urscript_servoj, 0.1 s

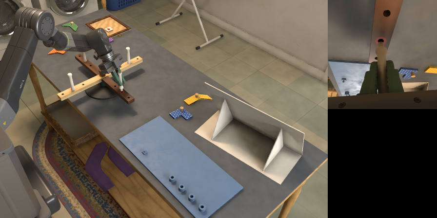R joints 59 68 55 -31 68 120, 247 -638 137, -48 -13 -87, 26 -96 0, 13. Torso joints 541. Camera -813 -10 1128, 56 -46 -69, -64 -77 0
servoj([1.0361, 1.1934, 0.9668, -0.5439, 1.1908, 2.0983])
rq_move(225)
set_torso([0.541])

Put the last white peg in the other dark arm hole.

servoj([1.0353, 1.2111, 0.9689, -0.5498, 1.1720, 2.1107])
rq_move(255)
